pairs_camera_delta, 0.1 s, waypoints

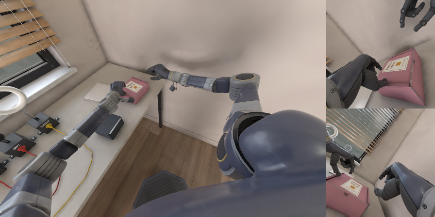R -87 -216 721, -75 8 65, -53 -67 -52, 18, tips 15 24 124, 15 70 126, 7 44 74, -10 40 66, -22 39 59. L -256 -124 735, -3 1 100, 4 100 -1, 17, tips 17 -27 124, 15 -73 125, 6 -44 74, -10 -40 66, -22 -39 60. Base. Camera 606, 0 -60 -80

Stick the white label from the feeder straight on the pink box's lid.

R: position x=+0 y=+0 z=+1 rotation rx=+0.0 ry=+0.0 rz=+0.1 thumb thumb_x=+0 thumb_y=+0 thumb_z=+0 index index_x=+0 index_y=+0 index_z=+0 middle middle_x=+0 middle_y=+0 middle_z=+0 ring ring_x=+0 ring_y=+0 ring_z=+0 little little_x=+0 little_y=+0 little_z=+0 | L: position x=-9 y=+14 z=-3 rotation rx=+0.0 ry=-0.7 rz=-0.2 grip=+18 thumb thumb_x=-4 thumb_y=+18 thumb_z=+1 index index_x=+0 index_y=+0 index_z=+0 middle middle_x=-1 middle_y=+0 middle_z=+0 ring ring_x=+0 ring_y=+0 ring_z=-1 little little_x=+0 little_y=+0 little_z=+0 | base forward=+0 left=+0 turn_left=+0.0
